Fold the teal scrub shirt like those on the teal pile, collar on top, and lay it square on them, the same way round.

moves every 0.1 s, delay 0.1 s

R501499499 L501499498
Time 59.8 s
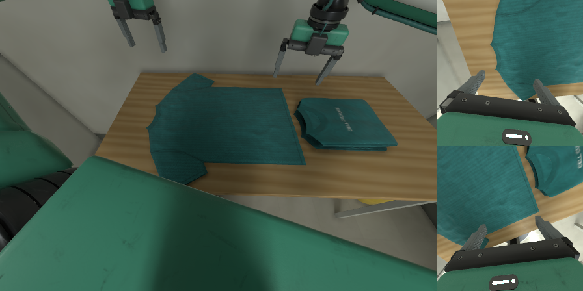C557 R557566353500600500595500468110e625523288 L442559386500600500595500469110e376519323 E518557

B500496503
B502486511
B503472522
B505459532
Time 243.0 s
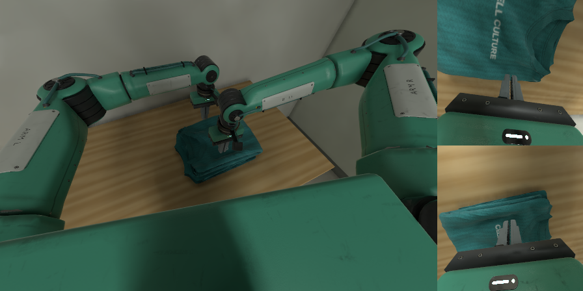C557 R503625326489599495409488460004e599547341 L484625370489599495409488459004e411563324 E490557

hold
R493501496501500499500 L494501498
R486503494501500498500 L487503497501500498500
R481505493501500497500 L481506496502500497500e479503493
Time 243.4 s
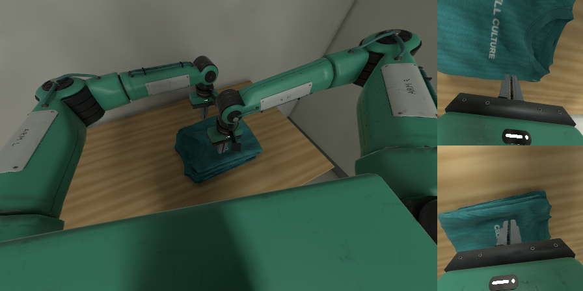C557 R502625326489599495409488460004e597547342 L483625370489599495409487459004e410563324 E490557

R479507494502500497500e469500509 L480508496502500496500e478503492
R481510493502500497500 L481510496501501496500
R483512493502500497500 L483512496501501496500
R486514493502500496500 L486515495502500497500
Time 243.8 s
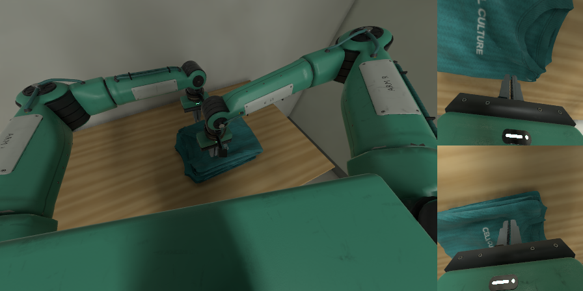C557 R495628323493600497409493460004e586547346 L476628369494600497409493460004e402564321 E490557

R488516495502500497500 L489516496502500497500
R491518495501500498500 L491517497
R494518496501500498500 L493518497500500498500
R496518497501500498500 L496517498
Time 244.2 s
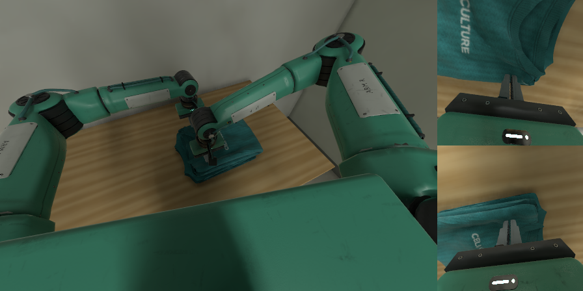C557 R490635321498600499409498460004e576551348 L470635368498600499408498460004e395569317 E490557

R497515498 L497514498501500499500
R499509499 L499508498
hold
L501499499
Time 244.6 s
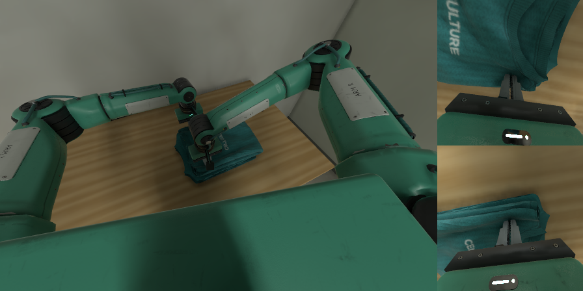C557 R488641321500600500409500460004e572555349 L469641368500600500408500460004e394572316 E490557

R500499499
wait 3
R500500499 L500500499
hold
R500501499 L500501499
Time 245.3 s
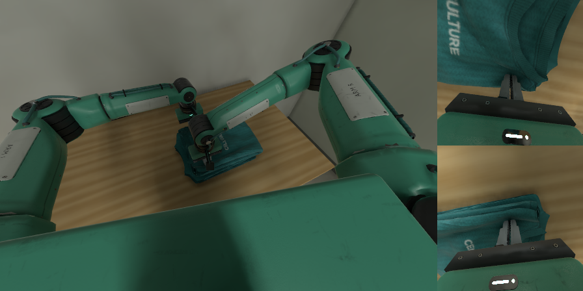C557 R488641321500600500409500460004e572555349 L469641368499600500408499460004e394572316 E490557

hold
R501501499 L500501499
hold
hold
